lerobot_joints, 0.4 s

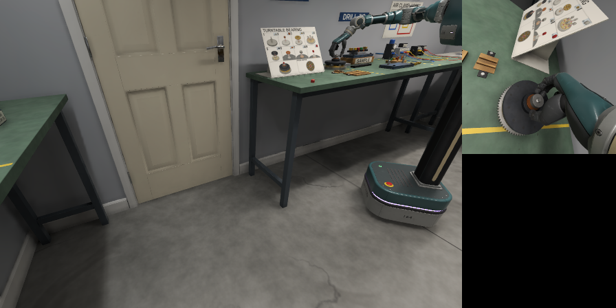R joints 86 81 -91 100 92 -49 -6, 529 -367 939, -1 -1 -100, 92 39 -1, 38, tips 15 20 125, 24 73 125, 6 73 125, -10 40 66, -22 40 58. Torso joints 670. Base. Camera 701 1440 1100, 29 -82 -50, -95 -32 -2
{"j1.pos": 86.0, "j2.pos": 81.4, "j3.pos": -91.0, "j4.pos": 99.9, "j5.pos": 91.6, "j6.pos": -49.0, "j7.pos": -6.0, "grip.pos": 40, "thumb_x.pos": 15.1, "thumb_y.pos": 19.9, "thumb_z.pos": 124.7, "index_x.pos": 23.5, "index_y.pos": 73.3, "index_z.pos": 125.5, "middle_x.pos": 5.9, "middle_y.pos": 72.9, "middle_z.pos": 125.5, "ring_x.pos": -9.8, "ring_y.pos": 40.3, "ring_z.pos": 65.5, "little_x.pos": -22.0, "little_y.pos": 39.8, "little_z.pos": 57.7, "t1.pos": 669.5, "forward.pos": 0.0, "left.pos": 0.0, "turn_left.pos": 0.0}

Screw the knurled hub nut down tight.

{"j1.pos": 82.5, "j2.pos": 74.2, "j3.pos": -85.7, "j4.pos": 82.5, "j5.pos": 119.5, "j6.pos": -65.6, "j7.pos": -59.6, "grip.pos": 14, "thumb_x.pos": 15.2, "thumb_y.pos": 27.2, "thumb_z.pos": 124.7, "index_x.pos": 23.5, "index_y.pos": 65.2, "index_z.pos": 125.5, "middle_x.pos": 5.9, "middle_y.pos": 67.9, "middle_z.pos": 125.5, "ring_x.pos": -9.8, "ring_y.pos": 40.3, "ring_z.pos": 65.7, "little_x.pos": -21.0, "little_y.pos": 38.8, "little_z.pos": 59.4, "t1.pos": 669.5, "forward.pos": 0.1, "left.pos": 0.2, "turn_left.pos": 0.0}
